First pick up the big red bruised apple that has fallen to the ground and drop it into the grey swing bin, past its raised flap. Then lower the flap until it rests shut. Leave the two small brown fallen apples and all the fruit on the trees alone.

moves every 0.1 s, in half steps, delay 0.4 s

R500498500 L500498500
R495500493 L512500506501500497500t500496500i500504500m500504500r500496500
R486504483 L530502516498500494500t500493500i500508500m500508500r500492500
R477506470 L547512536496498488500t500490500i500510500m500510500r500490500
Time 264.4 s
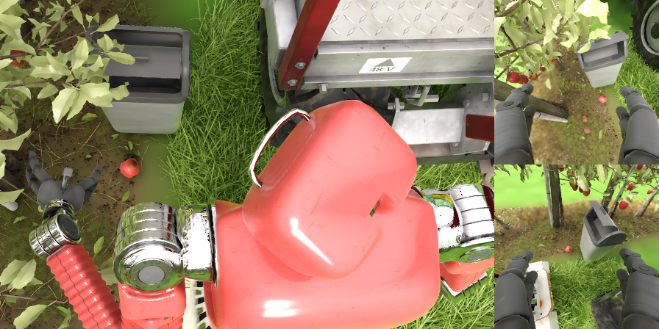C572 R564815359425561527521483596126t518426647i518574647m482574647r482426647e653775275 L438807333487564576595531490126t518574647i518426647m482426647r482574647e494767222

R471508462 L551528557496498483500t500490500i500510500m500510500r500490500
R470508460501500502500 L546546570495496482500t500491500i500510500m500510500r500490500
R471506464 L537556574496496483500t500493500i500509500m500509500r500491500
R473506468 L530562572497496485500t500495500i500504500m500504500r500496500
R475504471 L526568569496496488500t500498500
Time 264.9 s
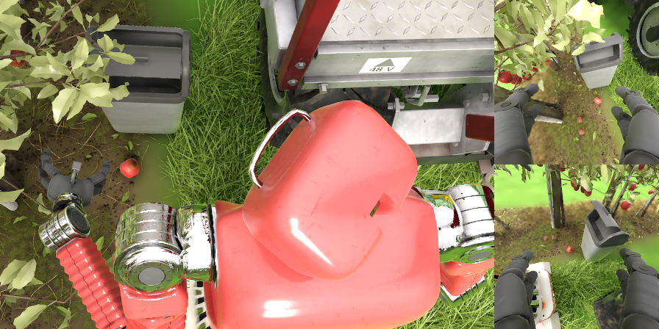C572 R560817354425561527521483596126t518426647i518574647m482574647r482426647e650776271 L446810340491566575597524491111t518563647i518437647m482437647r482563647e498771228

R479502473 L522572563495496489500t500495501i500516500m500516500r500484500
R480502475 L522576560496494488500t500503500i500501500m500501500r500499500
R481502476499498503500 L520578554498494490500t500500499i500499500m500499500r500501500
R481500476 L523584550498494490500t500496500i500503500m500503500r500498500
R484500480 L520580542496494491500t500498499i500498499m500498499r500502499
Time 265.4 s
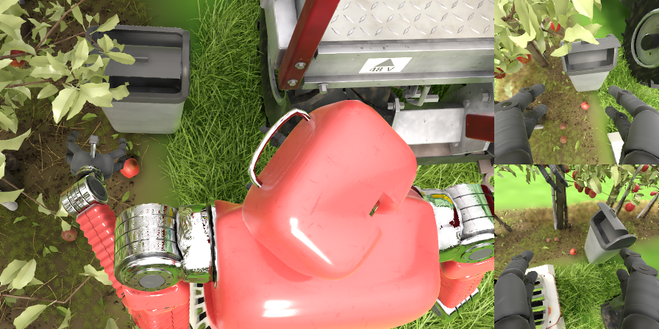C572 R554818346425560528521482596126t518426647i518574647m482574647r482426647e646776264 L454827358497569572599511493093t518555647i518446647m482446647r482554647e500779247

R484498484 L517570535497494492500t500499500
R489498488 L512554524499496496500
R494498492 L510540515499496496500
R497498495 L506524508
L503508505
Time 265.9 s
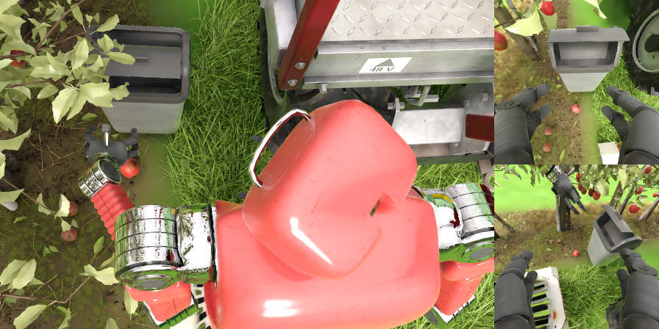C572 R549819341424559527521483596126t518426647i518574647m482574647r482426647e644776260 L460848370500571570600502499089t518553647i518449647m482449647r482552647e501783262

hold
hold
hold
hold
hold
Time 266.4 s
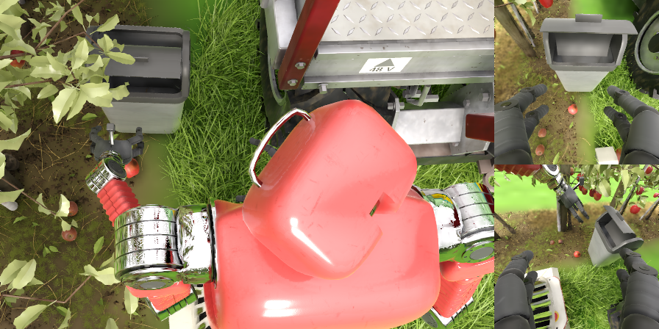C572 R548819340424559527521483596126t518426647i518574647m482574647r482426647e643776260 L461854373500571570600500500091t518554647i518447646m482447646r482553646e500783265

R500496500 L499496498
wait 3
R499500498 L500500500
R499504498e501506497 L500504500e501506502
R501512497e503514501 L500512500e501514502
R502520499e504522502 L501520497e500524500
R500526500e505528504 L502526499e499530498
R500534500e506534505 L502534499e496536498
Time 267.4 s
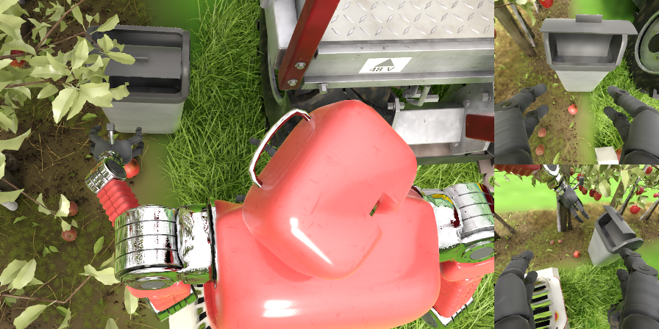C572 R548819340424559527521483596126t518426647i518574647m482574647r482426647e643776260 L461854372500571570600500500091t518554647i518447646m482447646r482553646e500783265

R500540500e506538505 L500540500e497542499
R502546499e506542505 L499546498e496544501
R500552500e506542505 L499552498498500501500e494544502
R500550500e505542507 L499550498e494544502
R499546498e503540505 L500546500e496544501
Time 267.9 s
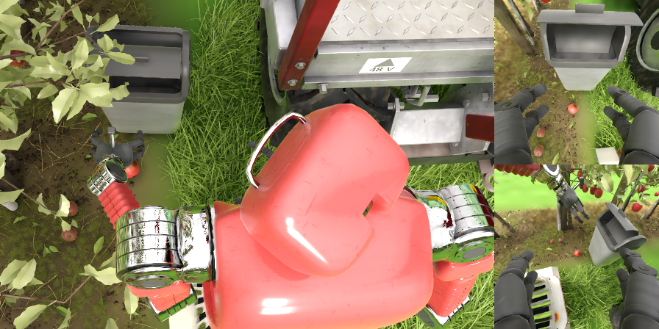C572 R548826340424559527521483596126t518426647i518574647m482574647r482426647e644783260 L461862372500571570600500500091t518554647i518447646m482447646r482553646e500791265

R501540497e504540502 L502540499e497542499
R502540499e501540502 L502540499e499542498
R500540500e501540502 L500540500e500542500
R500544500e502542503 L500544500e498544501
R500544500e502542503 L499544498e497544499
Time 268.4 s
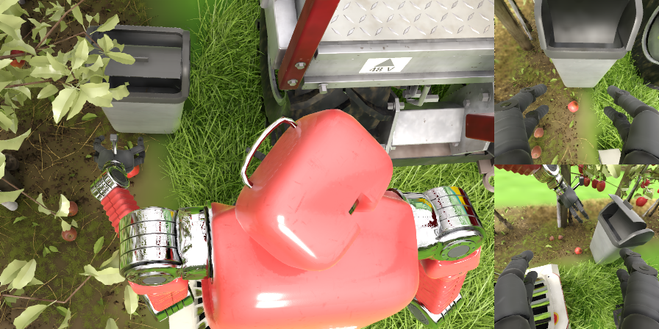C572 R548840339424559527521483596126t518426647i518574647m482574647r482426647e645794262 L461875372500572569600500500091t518554647i518447646m482447646r482553646e499802265

R500540500e502540503 L501540497e499542498
R500538500e502538503 L500538500e499542498
R500540500e502540503 L500540500e497542499
R501542497497500499500e501540502 L499542498e497544499
R501544497e502540503 L501544497e497544499
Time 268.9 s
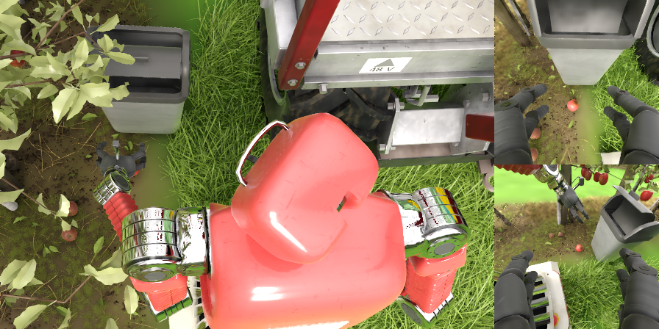C572 R548851339424559527521483596126t518426647i518574647m482574647r482426647e646804262 L461886372500572569600500500091t518554647i518447646m482447646r482553646e499813265

R500542500e502540503 L500542500e497542499
R500540500e502538503 L500540500e497542499
R500540500e503538501 L500540500e498542501
R502540499e503538501 L502540499499500498500e498542501
R500542500e501538502 L500542500e496542501
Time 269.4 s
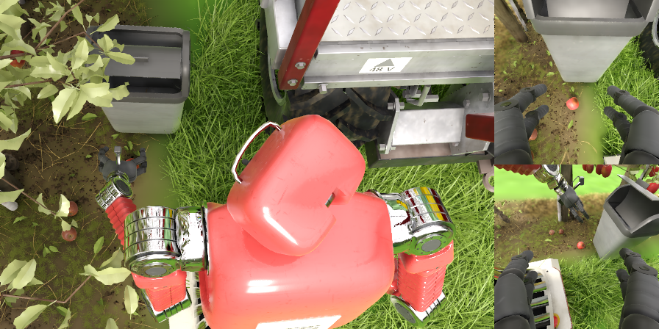C572 R548862339424560526521484597126t518426647i518574647m482574647r482426647e646815263 L461898371500572569600500500091t518554647i518447646m482447646r482553646e498824264

R499542498e502538503 L499542498e496542501
R499540498e502538503 L500540500e497540499
R500542500e502536503 L502540499e497540499
R500540500e501536502 L500540500e497540499
R500538500e501536502 L499540498e497540499
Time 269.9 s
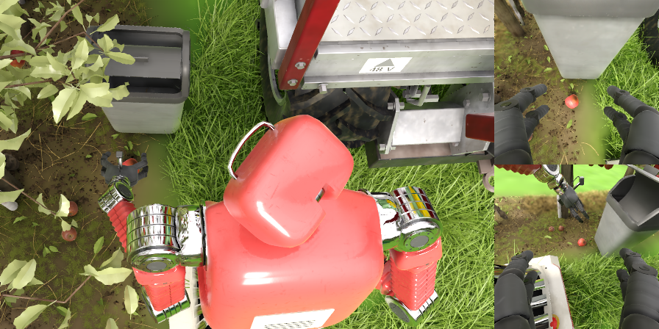C572 R548873339424560526521484597126t518426647i518574647m482574647r482426647e647825264 L461909371500572569600499500091t518554647i518447646m482447646r482553646e498835265

R500540500e501536502 L500540500e497540499
R500540500e502536503 L500538500e497540499
R499540498e504536502 L500538500e497540499
R499540498e502536503 L500540500e497540499
R500538500e501536502 L500540500e497538499
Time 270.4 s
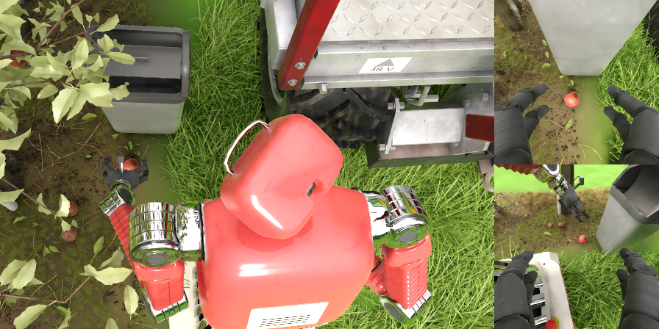C572 R548884339424560526521484597126t518426647i518574647m482574647r482426647e647834264 L461920371500572569600499500091t518554647i518447646m482447646r482553646e497845264

R500540500e502536503 L500540500e496538501
R500538500e502534503 L500538500e496538498
R500540500e502536503 L500538500e494538499
R500540500e502536503 L500540500e494538499
R500538500e502534503 L500538500e496538501
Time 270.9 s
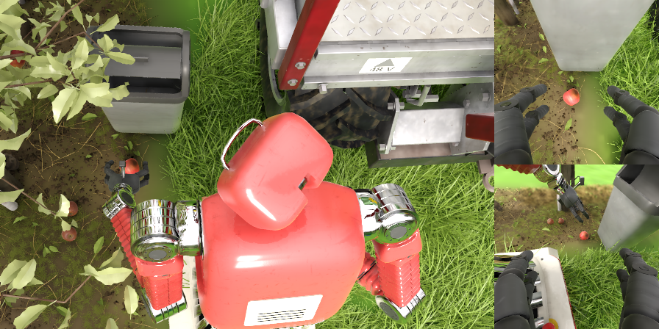C572 R548895339424560526521484597126t518426647i518574647m482574647r482426647e648843265 L461931371500572569600499500091t518554647i518447646m482447646r482553646e496855264

R500538500e502534503 L499538503e496538501
R501536502e502534503 L499534503e494538499
R501534502503500501500e502534503 L499532503503500501500e496538498
R499526503e503530501 L501524502e498534497
R498518501e501522502 L501518502e496524498
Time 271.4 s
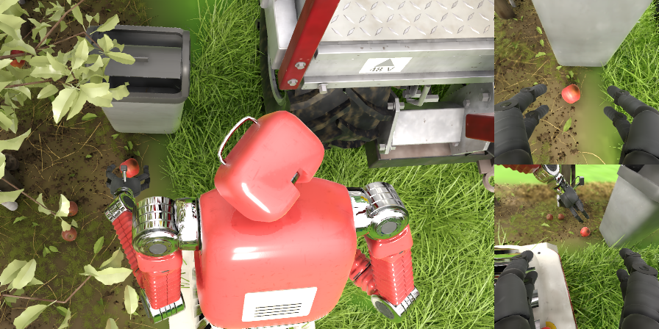C572 R548906339424560526521484597126t518426647i518574647m482574647r482426647e648852266 L461941371500572569600500500091t518554647i518447646m482447646r482553646e495865264

R498508501e502512503 L499508503e494514499
R500504500 L499502503
hold
hold
hold
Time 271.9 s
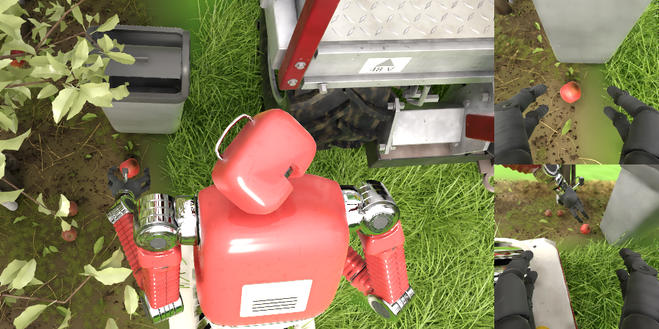C572 R548913340424559527521483596126t518426647i518574647m482574647r482426647e648859267 L461948372500572570600500500091t518554647i518447646m482447646r482553646e494872264

hold
L496522508500494500500
L489546520500486500500
L486574532500478500500
L483586539500474500500
R500498500 L487590541498478501500
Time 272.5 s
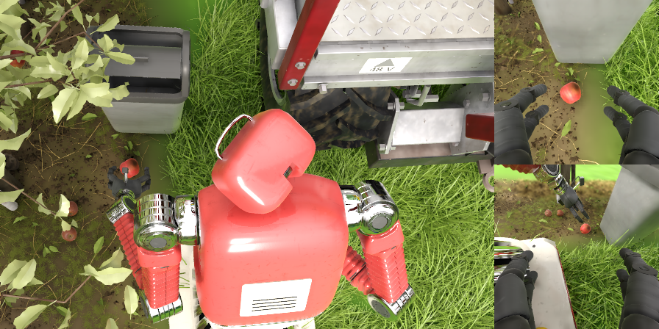C572 R548913340424559527521483596126t518426647i518574647m482574647r482426647e649859267 L461949373500572570600500500091t518554647i518447646m482447646r482553646e494873265

L488588540498486501500
L491574533
L492560527500498500500
L495544521
L496532512
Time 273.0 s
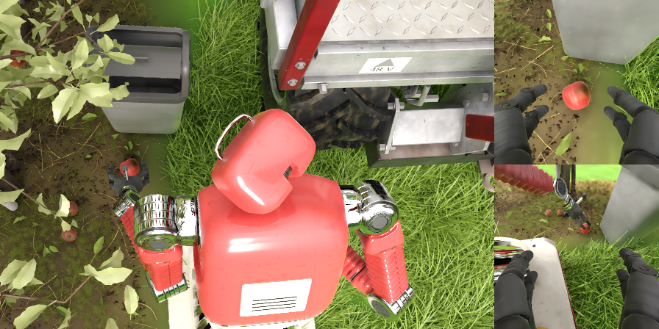C572 R548913340424559527521483596126t518426647i518574647m482574647r482426647e649859267 L457969382487571569598500519091t518554647i518447646m482447646r482553646e495879284

L499516506
hold
hold
hold
Lt500496500i500505500m500505500r500495500
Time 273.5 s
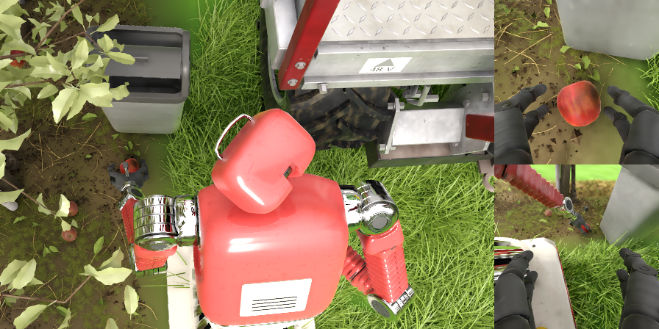C572 R548913340424559527521483596126t518426647i518574647m482574647r482426647e649859267 L456982388486571569598500520091t518554647i518447646m482447646r482553646e481879295

Lt500494500i500506500m500506500r500494500
hold
Li500506501m500506501r500494501
Li500506501m500506501r500494501
Lt500499500
Lt500497500i500505500m500505500r500495500
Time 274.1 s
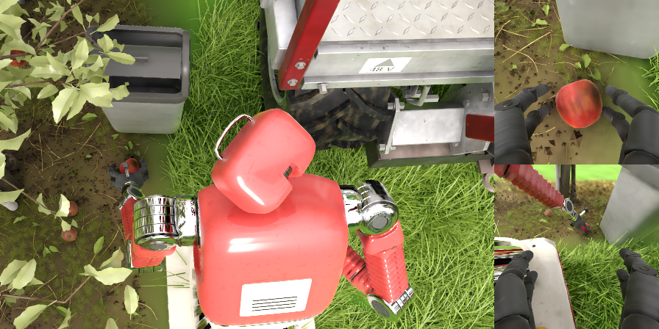C572 R548913340424559527521483596126t518426647i518574647m482574647r482426647e649859267 L456982388486571569598500520081t518549647i518452646m482452646r482548646e481879295

Lt500496500i500504500m500504500r500496500
Lt500496500i500505500m500505500r500495500
Lt500496500i500505500m500505500r500495500
Lt500495500i500505500m500505500r500495500
Lt500495500i500505500m500505500r500501500
